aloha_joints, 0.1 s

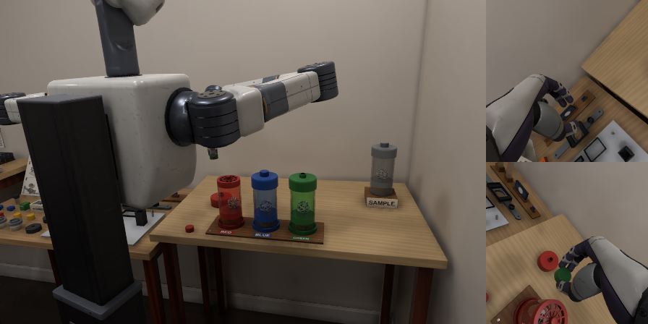R joints 99 23 -99 123 58 -67 74, 437 48 1072, 0 0 -100, 82 58 0, 21, tips 14 27 124, 25 61 126, 5 64 125, -10 42 57, -22 41 51. L joints 119 91 -115 125 69 -62 38, 467 391 1093, 1 0 -100, -100 0 -1, 32, tips 15 -24 124, 24 -70 125, 6 -70 125, -10 -40 66, -22 -39 60. Torso joints 771. Base. Camera -494 -608 1391, 83 48 -30, 48 -87 -5
[2.069, 1.595, -2.011, 2.177, 1.204, -1.085, 0.671, 0.33, 0.015, -0.024, 0.124, 0.024, -0.070, 0.125, 0.006, -0.070, 0.125, -0.010, -0.040, 0.066, -0.022, -0.039, 0.060, 1.723, 0.404, -1.733, 2.142, 1.005, -1.167, 1.287, 0.21, 0.014, 0.027, 0.124, 0.025, 0.061, 0.126, 0.005, 0.064, 0.125, -0.010, 0.042, 0.057, -0.022, 0.041, 0.051, 0.771, 0.000, 0.000, 0.000]

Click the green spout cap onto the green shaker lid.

[2.069, 1.597, -2.010, 2.178, 1.204, -1.086, 0.669, 0.33, 0.015, -0.024, 0.124, 0.024, -0.070, 0.125, 0.006, -0.071, 0.125, -0.010, -0.040, 0.066, -0.021, -0.039, 0.060, 1.746, 0.633, -1.771, 2.222, 1.054, -1.034, 1.069, 0.06, 0.019, 0.059, 0.112, 0.021, 0.044, 0.119, 0.005, 0.049, 0.119, -0.010, 0.042, 0.057, -0.021, 0.041, 0.052, 0.772, 0.000, 0.000, 0.000]
